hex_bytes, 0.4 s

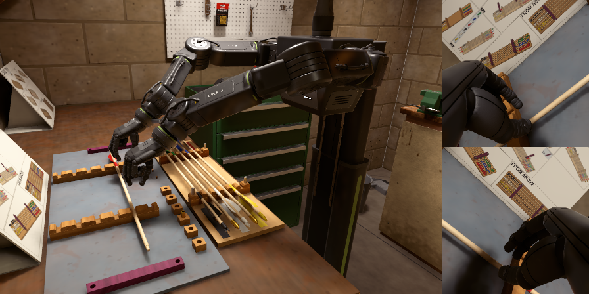R -281 367 857, -15 99 -7, -89 -17 -42, 16, tips 13 25 105, 20 54 106, 5 54 105, -8 34 55, -18 33 50. L -204 363 694, -16 98 -7, 89 17 42, 7, tips 12 -25 105, 13 -54 105, 6 -37 62, -8 -34 55, -18 -33 50. Base. Camera 445, 0 36 93, 100 -1 0

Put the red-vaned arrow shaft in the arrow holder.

80D8AE97A800800800CE98008008008008008008008008008008008008008008008037589A67FD7FB7E4E85800800800800800800800800800800800800800800800800800800
